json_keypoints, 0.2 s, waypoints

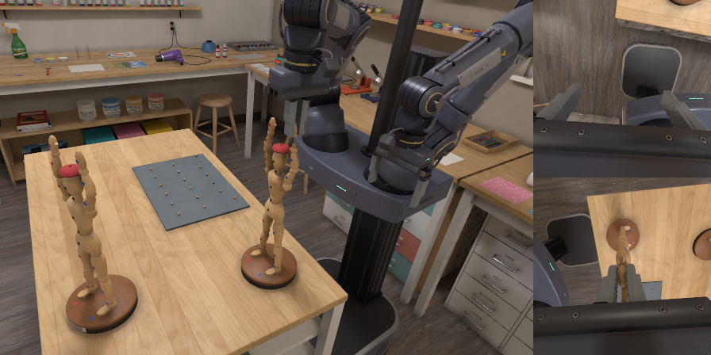R 470 144 419, 0 0 -100, 100 -8 0, 12. L 240 256 265, 0 0 -100, 0 -100 0, 110. Base. Camera 919 642 707, -53 -67 -52, -81 58 7
{"right": {"points": [470.5, 144.3, 538.6, 454.4, 145.3, 418.6, 485.8, 142.8, 418.5]}, "left": {"points": [240.2, 256.0, 385.2, 240.0, 190.8, 265.3, 240.0, 320.8, 265.1]}, "base": [0.0, 0.0, 0.000]}

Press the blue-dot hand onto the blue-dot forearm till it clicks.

{"right": {"points": [469.8, 146.1, 536.8, 459.5, 146.7, 416.8, 479.5, 145.2, 416.8]}, "left": {"points": [240.4, 256.2, 385.1, 240.2, 191.0, 265.3, 240.2, 321.0, 265.0]}, "base": [0.0, 0.1, 0.000]}
